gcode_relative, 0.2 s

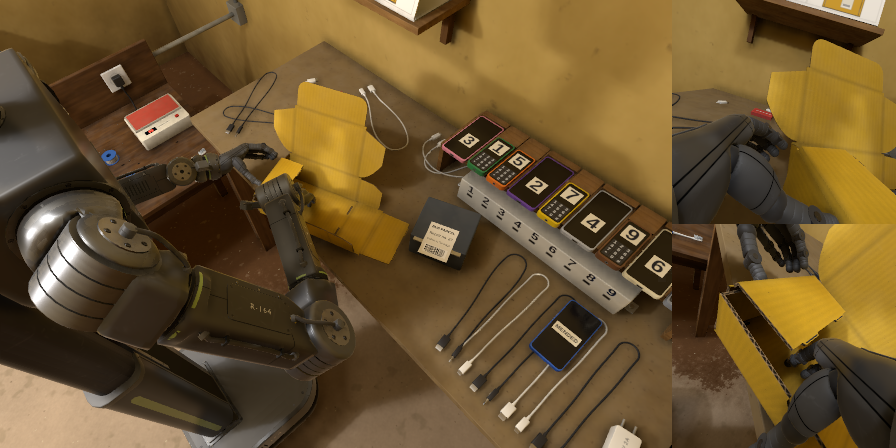R 379 -15 869, -13 -8 -99, 75 64 -15, 81, tips 13 -11 103, 17 89 104, 6 107 100, -10 90 102, -23 88 86. L 409 129 913, 51 -72 -47, -85 -49 -18, 78, tips 28 14 100, 18 -77 105, 3 -77 105, -10 -77 102, -23 -78 91. Base. Camera 167 -533 1668, 29 46 -84, 77 -64 -9

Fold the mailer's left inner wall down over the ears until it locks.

T1 G91 G1 X-1.3 Y0.0 Z-5.7 A-0.3 B1.4 C0.4 S79.1
T1 M100 (middle) -1.2 -7.9 2.3
T2 G91 G1 X-1.6 Y-1.5 Z0.4 A0.0 B0.0 C0.8 S70.5
T2 M100 (thumb) -4.2 -5.0 1.3
